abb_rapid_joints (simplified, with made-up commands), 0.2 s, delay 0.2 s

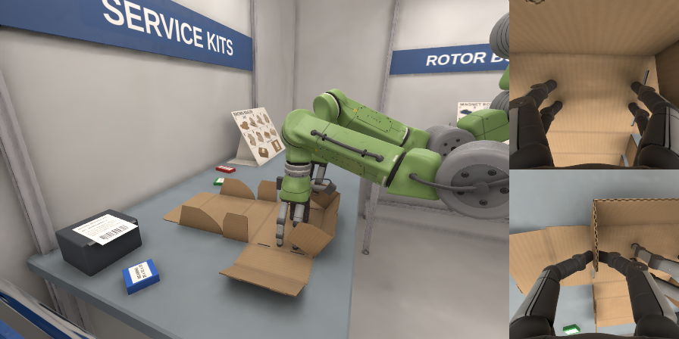R joints -8 -11 56 70 134 136 47, 512 -117 924, 13 10 -99, -4 99 10, 0, tips 18 -6 145, 18 8 144, -18 64 147, -18 -64 147. L joints -20 3 49 52 133 130 64, 522 39 876, 1 0 -100, -2 100 0, 109, tips 19 62 147, 18 -63 146, -18 -59 146, -18 65 147. Torso joints 745. Base. Camera 400 555 1207, 39 -87 -31, -92 -40 -2
T_ROB_R: MoveAbsJ [-7.8,-10.8,55.9,70.0,134.0,135.9,46.9], v10, fine, tool0;
T_ROB_R: g_MoveTo 0.0;
T_ROB_R: Set_thumb [18.3,-6.3,145.1];
T_ROB_R: Set_index [18.4,8.1,143.6];
T_ROB_R: Set_middle [-18.4,64.0,146.7];
T_ROB_R: Set_ring [-18.4,-64.3,146.7];
T_ROB_L: MoveAbsJ [-19.7,3.2,48.9,51.8,133.2,129.6,64.3], v10, fine, tool0;
T_ROB_L: g_MoveTo 109.1;
T_ROB_L: Set_thumb [18.7,62.2,146.6];
T_ROB_L: Set_index [18.4,-63.0,146.3];
T_ROB_L: Set_middle [-18.4,-59.1,146.4];
T_ROB_L: Set_ring [-18.4,64.9,146.6];
Set_torso [745.4];
Set_base [0.0,0.0,0.0];

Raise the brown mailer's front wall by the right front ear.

T_ROB_R: MoveAbsJ [-7.1,-1.6,49.2,62.7,137.4,131.7,49.0], v200, fine, tool0;
T_ROB_R: g_MoveTo 0.3;
T_ROB_R: Set_thumb [17.7,1.5,141.5];
T_ROB_R: Set_index [18.4,-0.8,139.8];
T_ROB_R: Set_middle [-18.4,64.5,146.7];
T_ROB_R: Set_ring [-18.4,-64.5,146.7];
T_ROB_L: MoveAbsJ [-19.5,3.2,46.7,51.9,134.8,127.2,65.7], v60, fine, tool0;
T_ROB_L: g_MoveTo 106.6;
T_ROB_L: Set_thumb [18.7,61.3,147.3];
T_ROB_L: Set_index [18.4,-61.7,147.1];
T_ROB_L: Set_middle [-18.4,-61.8,146.4];
T_ROB_L: Set_ring [-18.4,64.0,146.8];
Set_torso [744.3];
Set_base [-0.1,0.0,0.0];
